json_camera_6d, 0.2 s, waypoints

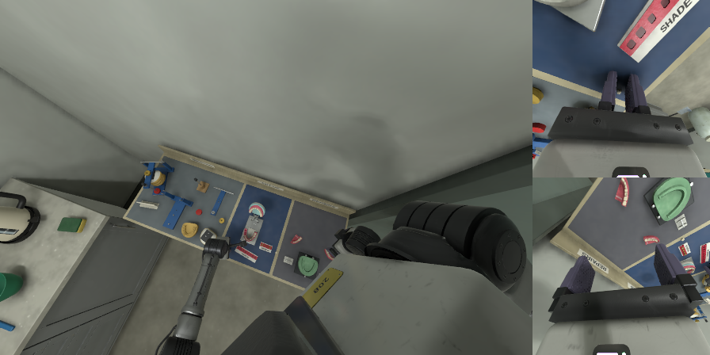R 289 255 693, 0 35 94, -76 61 -23, 94. L -193 348 881, 7 36 93, -1 93 -36, 17. Base. Camera 961, 0 -35 -94
{"right": {"position": [0.289, 0.255, 0.693], "rotation": [0.648, 0.713, -0.269, -0.762, 0.606, -0.228], "gripper": 0.094}, "left": {"position": [-0.193, 0.348, 0.881], "rotation": [0.998, -0.015, -0.065, -0.009, 0.934, -0.356], "gripper": 0.017}, "base": [0.000, 0.000, 0.000]}

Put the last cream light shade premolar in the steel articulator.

{"right": {"position": [0.289, 0.255, 0.693], "rotation": [0.648, 0.713, -0.269, -0.762, 0.606, -0.229], "gripper": 0.094}, "left": {"position": [-0.193, 0.348, 0.880], "rotation": [0.998, -0.015, -0.065, -0.009, 0.935, -0.356], "gripper": 0.000}, "base": [0.000, 0.000, 0.000]}
